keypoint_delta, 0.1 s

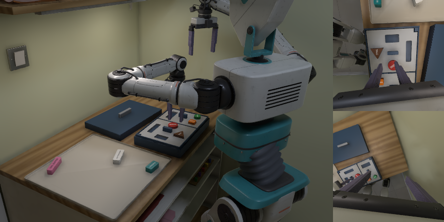R 189 376 1525, 0 100 0, 85 0 52, 128. L 55 615 1240, 0 100 1, -93 0 38, 44. Base. Camera 1523, 1 42 91, 100 -2 0

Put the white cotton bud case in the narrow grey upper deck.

R500500500 L459501469499500495501499501 B500500500
